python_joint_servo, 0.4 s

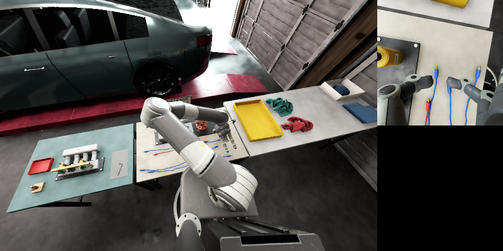R joints -52 77 -63 129 82 51 74, 457 -123 825, 5 -29 -96, -95 -30 4, 25, tips 0 -26 158, 30 125 157, 0 23 160, -30 125 157. Torso joints 830. Base. Camera 9 155 1685, 54 -2 -84, -3 -100 0
arm.servo_j([-0.900, 1.336, -1.093, 2.254, 1.423, 0.887, 1.291])
arm.gripper.move(0.025)
arm.move_thumb(0.000, -0.026, 0.158)
arm.move_index(0.030, 0.125, 0.157)
arm.move_middle(0.000, 0.023, 0.160)
arm.move_ring(-0.030, 0.125, 0.157)
torso.move(0.830)
base.move(0.000, 0.000, 0.000)

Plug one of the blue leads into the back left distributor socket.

arm.servo_j([-0.908, 1.419, -1.025, 2.212, 1.527, 0.846, 1.259])
base.move(0.000, 0.000, 0.001)
